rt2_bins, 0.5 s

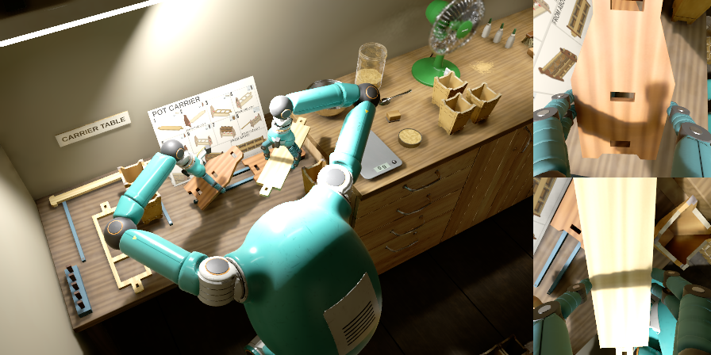R 327 -242 197, 0 0 -100, -90 -44 0, 78, tips 0 -49 145, 12 45 147, -12 45 146. L 481 -53 132, -7 -49 -87, -99 15 0, 119, tips 0 69 147, 12 -68 147, -12 -68 148. Base. Camera -506 579 1443, 49 -44 -75, -69 -73 -2

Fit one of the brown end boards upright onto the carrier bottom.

0 128 128 128 128 128 128 128 128 128 128 128 128 128 128 128 128 99 145 144 58 139 143 44 128 128 128 128 128 128 128 128 128 128 128 128
